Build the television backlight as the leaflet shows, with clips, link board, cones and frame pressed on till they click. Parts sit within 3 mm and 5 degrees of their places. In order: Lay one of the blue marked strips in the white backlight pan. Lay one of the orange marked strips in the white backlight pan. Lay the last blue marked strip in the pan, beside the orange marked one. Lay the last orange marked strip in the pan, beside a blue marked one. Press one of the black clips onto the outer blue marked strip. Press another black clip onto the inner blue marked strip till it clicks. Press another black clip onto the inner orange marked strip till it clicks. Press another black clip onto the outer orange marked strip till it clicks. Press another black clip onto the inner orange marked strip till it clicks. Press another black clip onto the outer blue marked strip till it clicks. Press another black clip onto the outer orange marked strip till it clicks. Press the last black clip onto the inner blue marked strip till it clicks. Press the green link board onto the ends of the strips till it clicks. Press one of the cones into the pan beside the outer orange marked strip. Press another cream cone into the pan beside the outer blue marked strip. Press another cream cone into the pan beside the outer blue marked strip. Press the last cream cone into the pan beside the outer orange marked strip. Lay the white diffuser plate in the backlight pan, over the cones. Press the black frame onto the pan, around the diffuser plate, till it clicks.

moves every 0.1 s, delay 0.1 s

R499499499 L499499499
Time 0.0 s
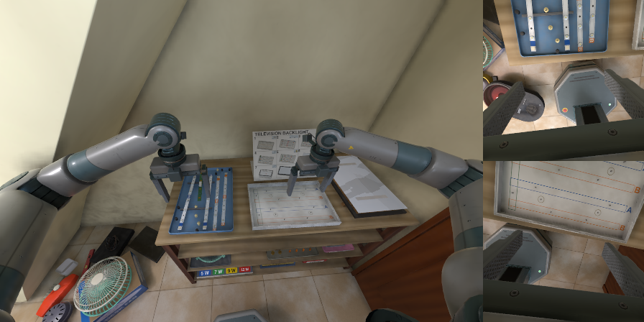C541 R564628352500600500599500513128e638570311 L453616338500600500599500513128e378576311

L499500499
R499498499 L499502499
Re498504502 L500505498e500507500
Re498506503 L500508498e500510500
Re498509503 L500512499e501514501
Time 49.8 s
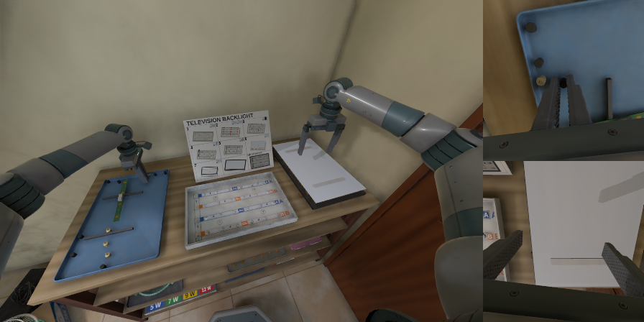C541 R582610393500600500599500513128e628557323 L382648387500600500524500403011e367572303

L514461496
L529462492
L544474489e503491504
L554486486e506496506
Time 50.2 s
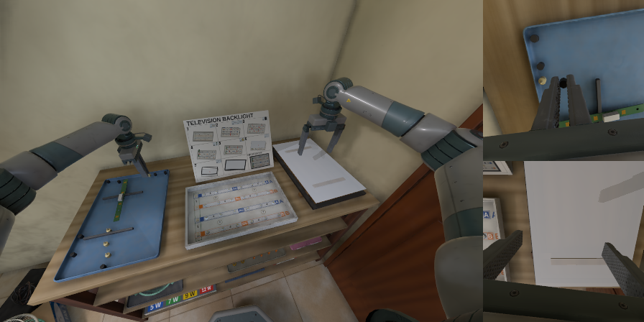C541 R582610393500600500599500513128e628557323 L388636386500600500524500403011e366568303

L560496485e510501509
L562499484e513504511
L562499484e515505512
L562499483e518504515
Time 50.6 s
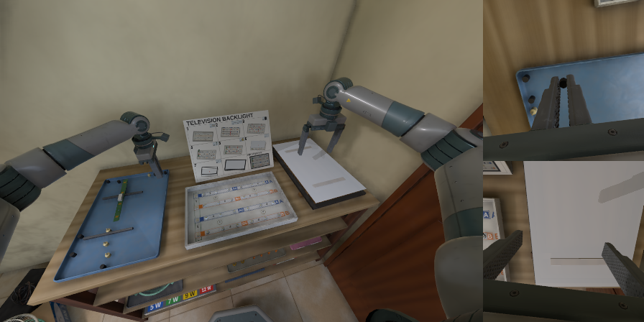C541 R582610393500600500599500513128e628557323 L409634381499600500524500403011e368567305

L562500484
L562500484
L562499484
L561499484
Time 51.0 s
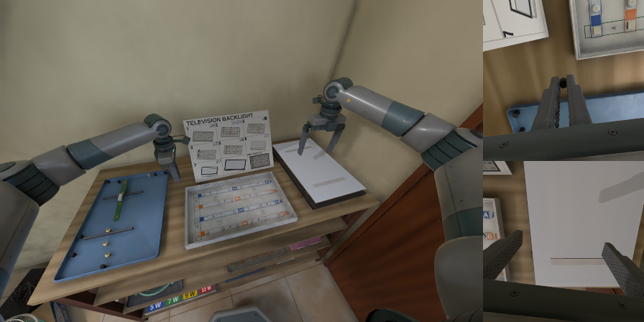C541 R582610393500600500599500513128e628556323 L434634375500600500524500403011e376569311

L561499484
L560500484
L556503486
L549507487
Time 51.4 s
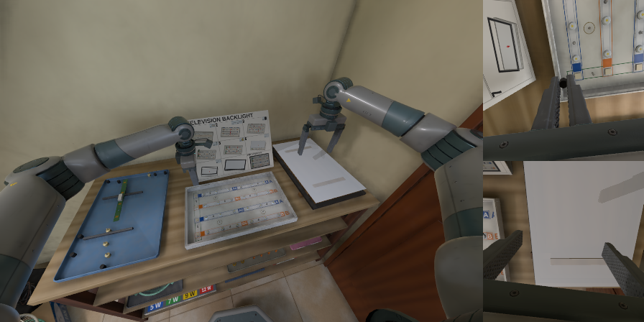C541 R582610393500600500599500513128e628556323 L455635370500600500524500403011e387571318

L534515490e522509510
L520520493
L508516497
hold
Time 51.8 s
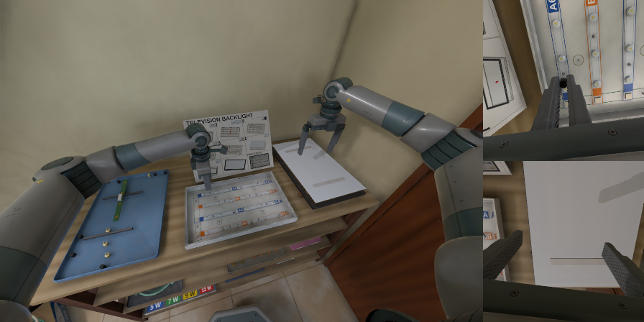C541 R582610393500600500599500513128e628556323 L464640367500600500524500403011e393574320

hold
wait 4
L498499499
hold
hold
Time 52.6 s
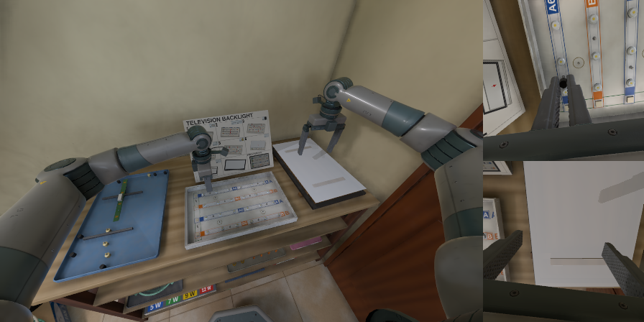C541 R582610393500600500599500513128e628556323 L464641367500600500524500403011e393575320

hold
L499506499
L500512499
L500516498
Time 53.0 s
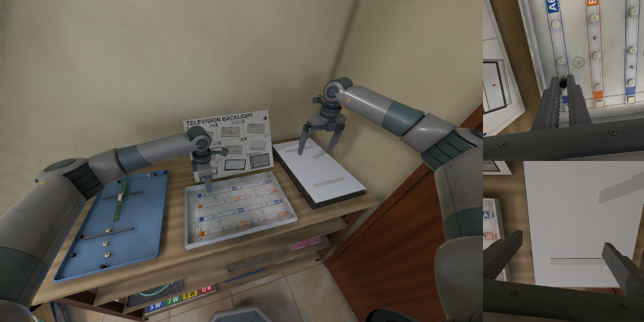C541 R582610393500600500599500513128e628556323 L464642367500600500524500403011e393575320

L500515498
L499514499
L499513499
L499512499
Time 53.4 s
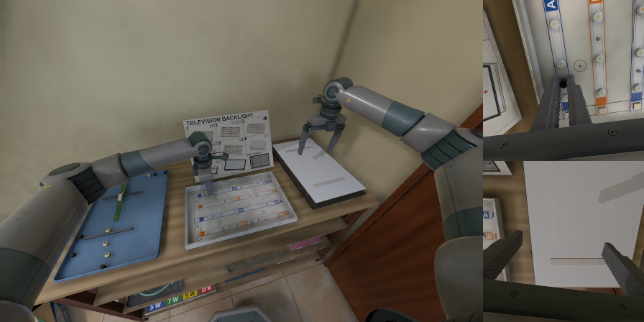C541 R582610393500600500599500513128e628556323 L464647367500600500524500403011e393578320

L499514498
L499515498
L499514498
L499511498
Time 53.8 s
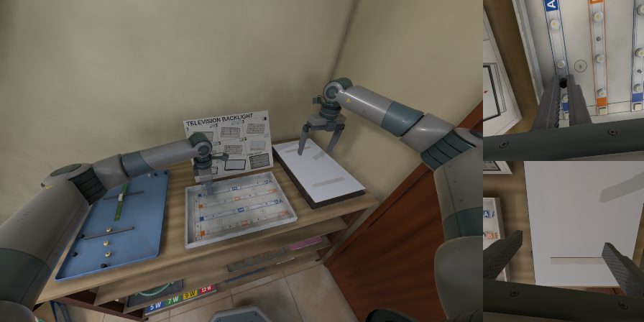C541 R582610394500600500599500513128e628557324 L464648369500600501524501403011e393579321

L499506498
L499502498
L499498498
L499497498
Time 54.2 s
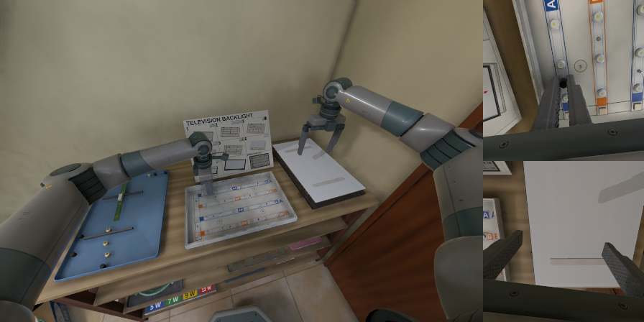C541 R582610394500600500599500513128e628557323 L464647368500600500524500403011e393578320

hold
hold
hold
L499497499500500500510
hold
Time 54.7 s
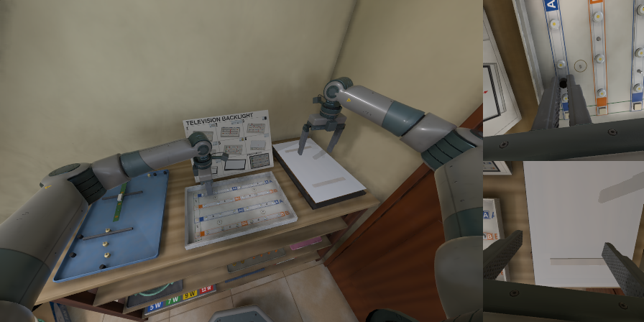C541 R582610393500600500599500513128e628556322 L464647367500600500524500403011e393578319

hold
hold
L500497499
L499484498
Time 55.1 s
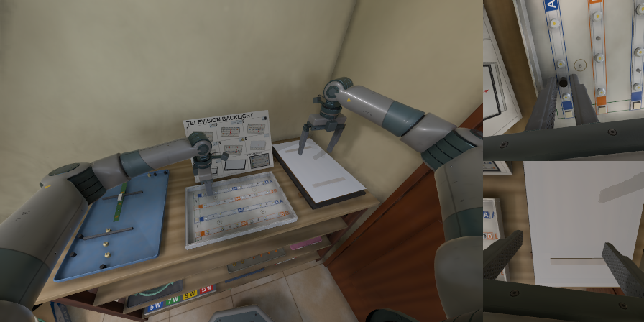C541 R582610393500600500599500513128e628556323 L464647367500600500524500403021e393578320

L496470497
L480464494
L462469489
L445480485e457486477
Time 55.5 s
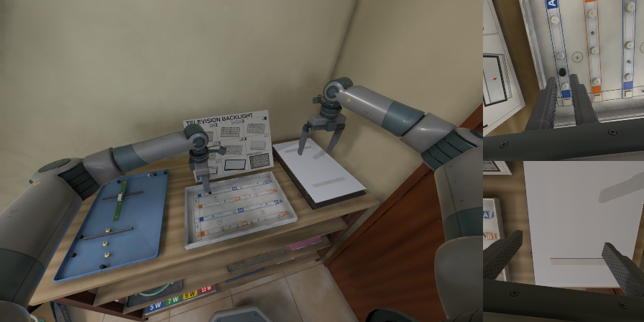C541 R582610393500600500599500513128e628556323 L460638366500600500524500403021e390574319

L437491483e452491470
L434498481e452494466
L434500481
L435499481
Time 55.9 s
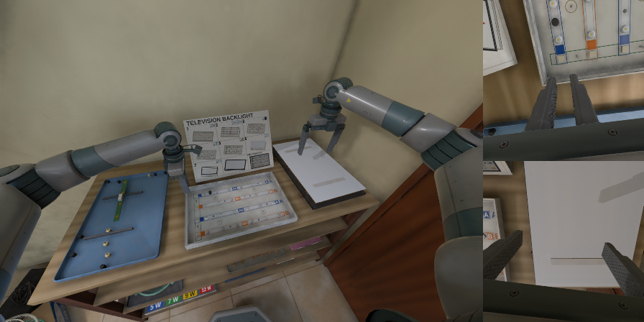C541 R582610393500600500599500513128e628556323 L439634361500600500524500403021e374570310

L434499482
L434499482
L434499481
L435499480
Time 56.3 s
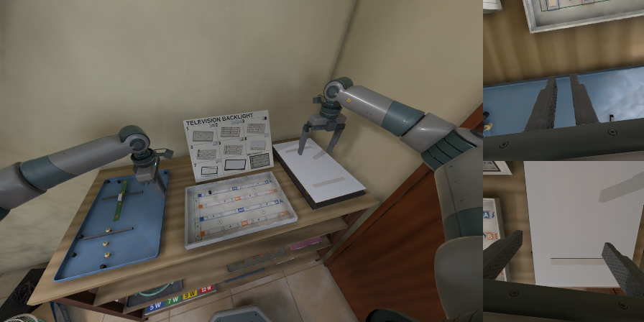C541 R582610393500600500599500513128e628556323 L416634355500600500524500403021e358569295

L436499477e470491457
L438500473
L440499468
L444499461
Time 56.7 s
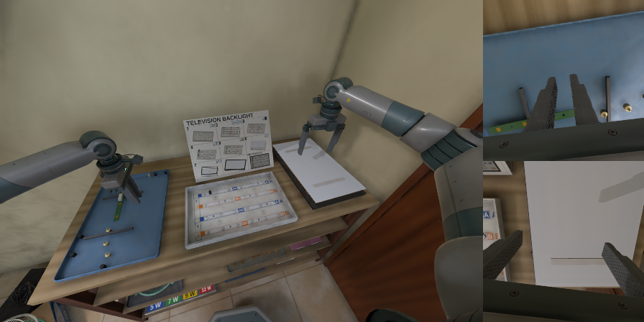C541 R582610394500600500599500513128e628556323 L393634347500600500524500403021e347566279

L449499456
L454500451
L458499447
L462499444
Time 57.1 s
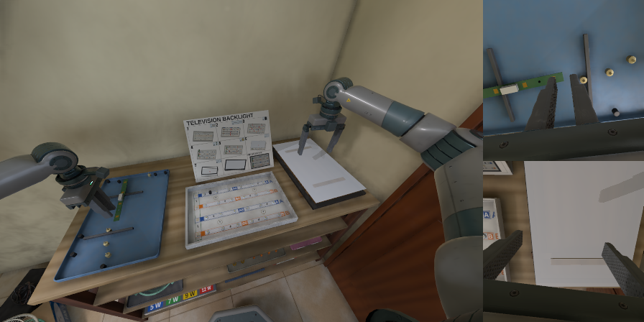C541 R582610394500600500599500513128e628557323 L374634330500600500524500403021e336563253

L465499442
L467500442
L470503446
L478511459
